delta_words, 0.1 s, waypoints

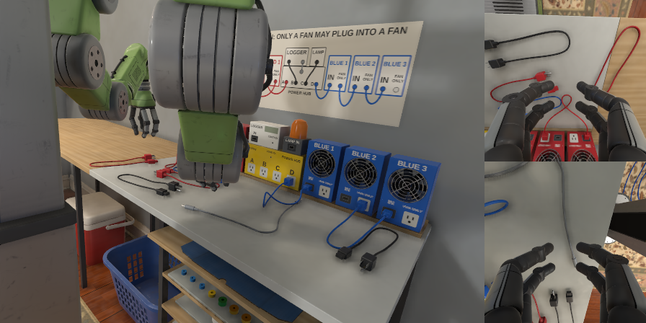R -50 251 707, 0 100 0, -56 0 -83, 34, tips 19 -25 146, 18 25 146, -18 25 146, -18 -25 146. L -339 188 1006, 5 100 7, -76 0 65, 34, tips 18 25 147, 18 -25 147, -18 -25 147, -18 25 147. Base. Camera 344, 2 26 97, 100 -9 0

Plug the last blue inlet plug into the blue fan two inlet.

R right 26 up 12 away 2 cw 8 close 3t500501500i500499500m500499500r500501500 L right 1 tipaway 0 open 1t500500501i500500500m500500500r500500500 B500500500
